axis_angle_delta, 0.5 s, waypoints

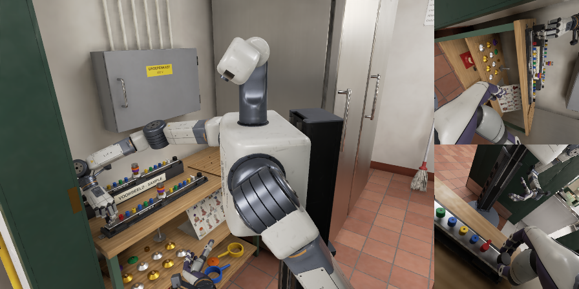R 569 -245 62, 0 0 -100, -78 62 0, 18, tips 15 29 124, 24 61 125, 6 64 125, -11 42 56, -22 42 51. L 215 -46 53, -29 -92 26, -64 38 66, 96, tips 15 12 123, 21 -106 124, 4 -106 125, -13 -107 122, -28 -104 102. Base. Camera 177 641 662, -5 -94 -34, -100 7 -4

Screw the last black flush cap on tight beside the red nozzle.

right position: 0.0 0.0 -0.9; gripper: 0.4; thumb: 0.2 1.4 -0.4; index: -0.2 -0.9 -0.3; middle: 0.0 -0.7 -0.3; ring: 0.0 0.0 0.0; little: 0.0 0.0 0.0
left position: 0.0 0.0 0.0
base: 0.0 0.0 0.0
